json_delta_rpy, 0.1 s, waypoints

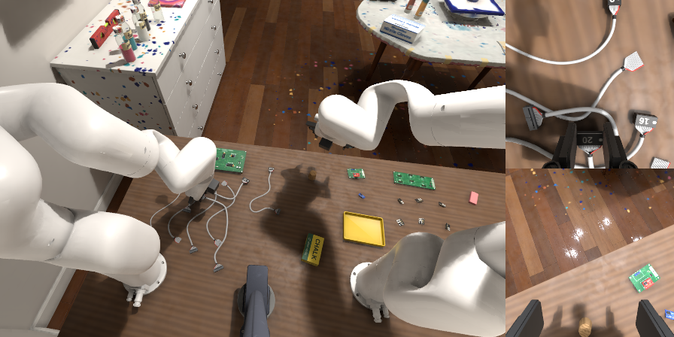R 470 -223 160, 44 -24 -87, -49 -87 0, 89. L 312 204 39, 7 19 -98, 93 -37 0, 27. Camera -89 4 796, 56 3 -83, 6 -100 0

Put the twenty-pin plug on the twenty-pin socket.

{"right": {"position": {"x": 0.3, "y": 0.8, "z": 0.3}, "rotation": {"roll": -0.1, "pitch": 0.1, "yaw": 0.2}}, "left": {"position": {"x": 10.8, "y": 1.8, "z": 45.7}, "rotation": {"roll": 0.0, "pitch": -0.3, "yaw": -7.0}, "grip": 0.01}}
